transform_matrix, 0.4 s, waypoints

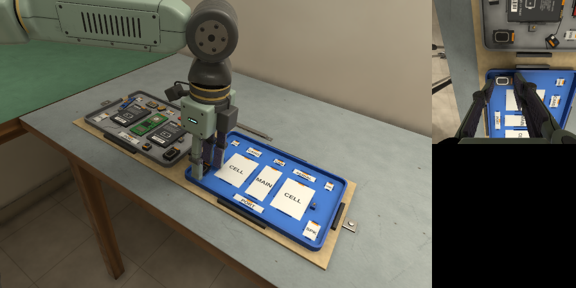R 593 -108 26, 0 0 -100, 95 -32 0, 39. Camera 219 -205 381, 77 16 -62, 26 -96 7
matrix: 0.320 0.947 0.004 0.593 0.947 -0.320 -0.001 -0.108 0.000 0.004 -1.000 0.026; gripper: 0.039

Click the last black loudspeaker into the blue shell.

matrix: 0.318 0.948 0.005 0.593 0.948 -0.318 0.001 -0.108 0.002 0.004 -1.000 0.035; gripper: 0.037
